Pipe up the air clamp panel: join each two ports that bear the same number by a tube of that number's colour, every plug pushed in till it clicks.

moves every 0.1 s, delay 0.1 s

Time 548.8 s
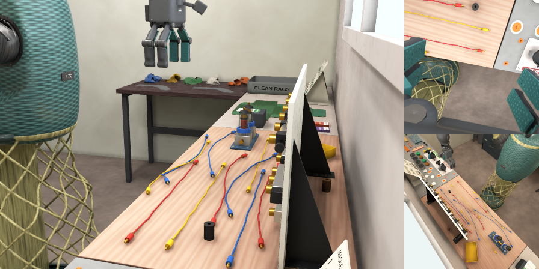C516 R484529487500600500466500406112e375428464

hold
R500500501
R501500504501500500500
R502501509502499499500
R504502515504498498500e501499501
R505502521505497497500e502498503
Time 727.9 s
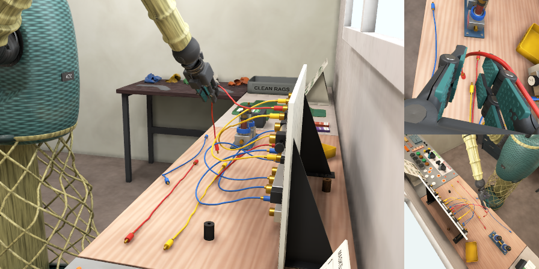C516 R509568610533571563588500453025e438446503

hold
hold
hold
hold
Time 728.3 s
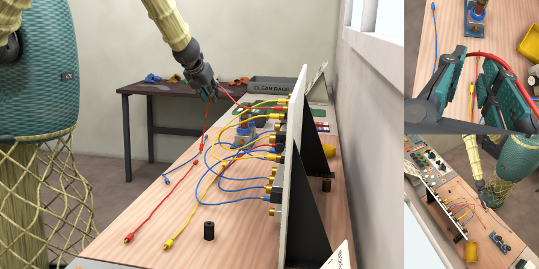C516 R509568610533571563588500453025e438446503

hold
hold
hold
hold
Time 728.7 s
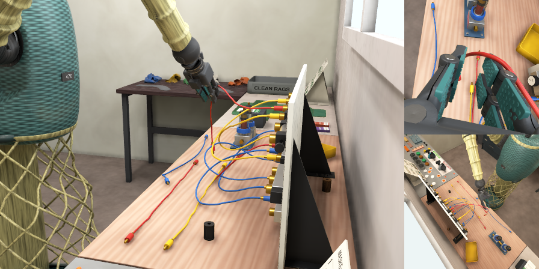C516 R509568610533571563588500453025e438446503

hold
hold
hold
hold
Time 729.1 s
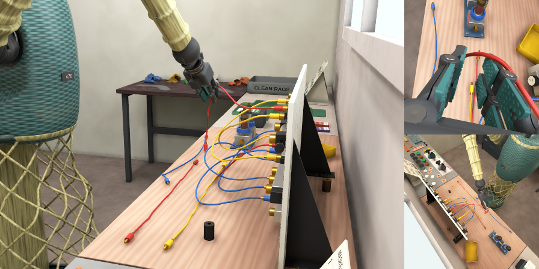C516 R509568610533571563588500453025e438446503

hold
hold
hold
hold
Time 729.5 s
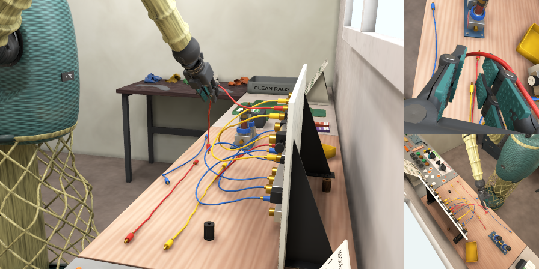C516 R509568610533571563588500453025e438446503

hold
hold
hold
hold
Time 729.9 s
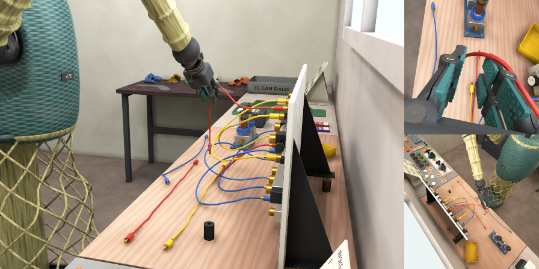C516 R509568610533571563588500453025e438446503

hold
hold
hold
hold
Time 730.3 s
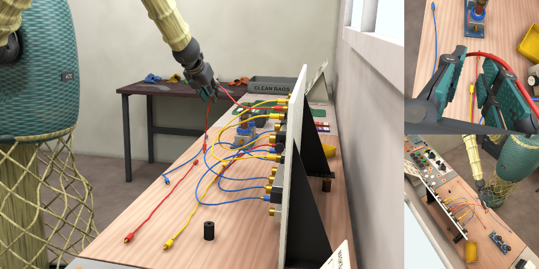C516 R509568610533571563588500453025e438446503

hold
hold
hold
hold
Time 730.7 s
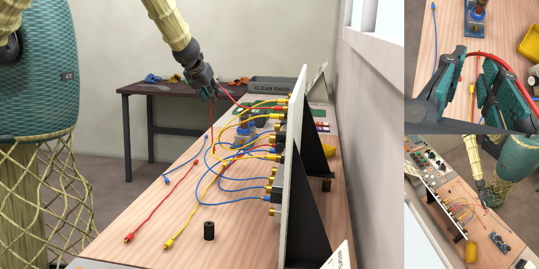C516 R509568610533571563588500453025e438446503

hold
hold
hold
hold
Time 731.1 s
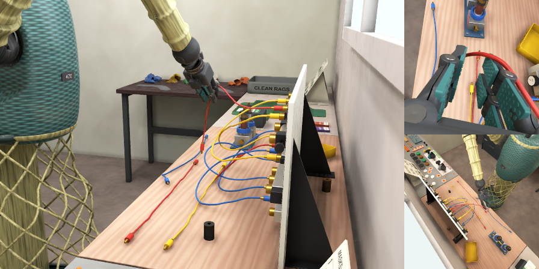C516 R509568610533571563588500453025e438446503

hold
hold
hold
hold
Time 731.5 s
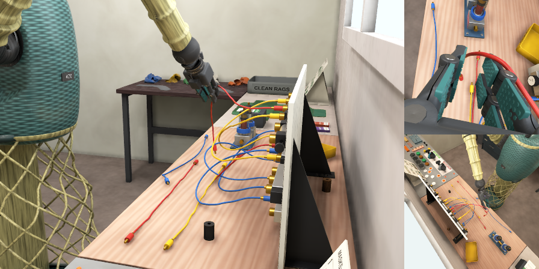C516 R509568610533571563588500453025e438446503

hold
hold
hold
hold
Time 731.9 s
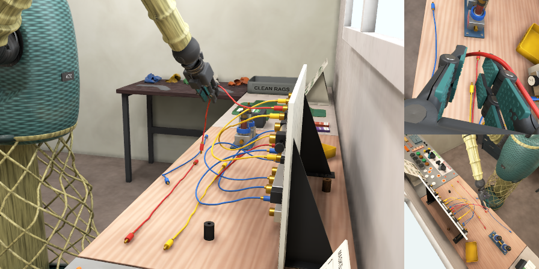C516 R509568610533571563588500453025e438446503

Re501502497
hold
hold
Re500503497
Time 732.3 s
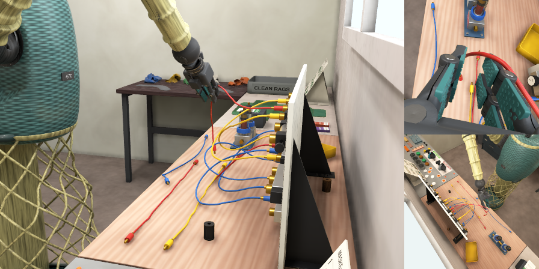C516 R509568610533571563588500453025e438446502

R500499501
hold
hold
Re501504495
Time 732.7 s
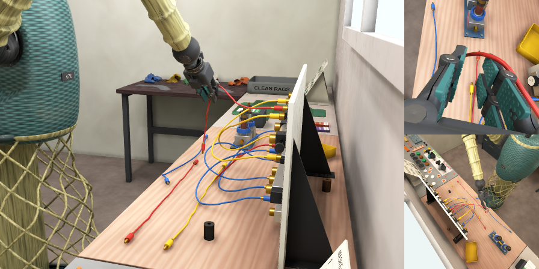C516 R509568610533571562588500453025e438447502

hold
hold
hold
Re500503496
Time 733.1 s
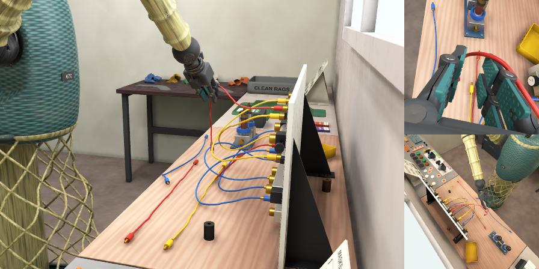C516 R509568610533571562588500453025e438448500

hold
hold
hold
Re501504495
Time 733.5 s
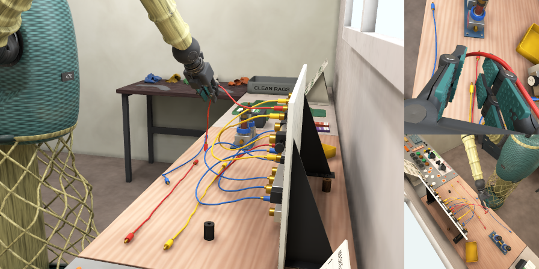C516 R509568610533571562588500453025e438448500

R500501502
R503507507
R506514514
R507520517
